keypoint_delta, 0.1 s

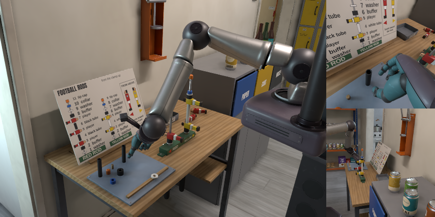R -99 602 931, -43 90 6, 14 0 99, 18, tips 15 24 124, 15 70 126, 6 43 74, -10 40 66, -21 39 59. Base. Camera 652, 2 41 91, 100 -4 0

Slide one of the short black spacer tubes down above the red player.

R477513503499500495500500504t500500500i500500499m500500500r500500500l500500500
